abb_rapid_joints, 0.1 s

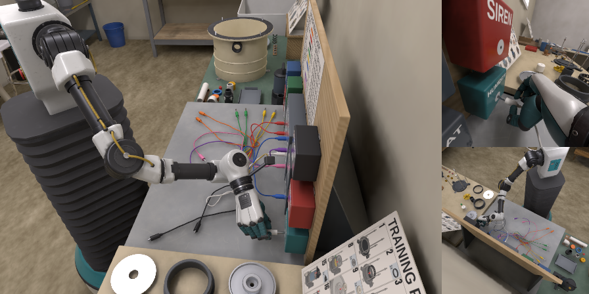R joints -4 47 67 -11 -79 141, 274 -746 841, 21 -51 -83, -67 -70 27, 8, tips 17 27 106, 19 56 108, 6 43 74, -10 40 66, -21 39 59. Torso joints 379. Base. Camera -97 -1093 1583, 42 64 -64, 81 -58 -5
MoveAbsJ [-3.9,46.8,67.2,-11.2,-78.7,141.2], vmax, fine, tool0;
g_MoveTo 7.7;
Set_thumb [17.4,27.0,106.3];
Set_index [18.6,56.3,107.8];
Set_middle [6.4,43.2,73.9];
Set_ring [-10.0,39.8,66.3];
Set_little [-21.5,38.7,59.2];
Set_torso [379.4];
Set_base [0.0,0.0,0.0];

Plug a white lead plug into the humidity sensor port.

g_MoveTo 6.7;
Set_thumb [17.2,26.6,106.3];
Set_index [18.7,52.9,107.7];
Set_middle [6.4,43.3,73.5];
Set_ring [-10.0,39.8,66.4];
Set_little [-21.2,38.6,59.2];
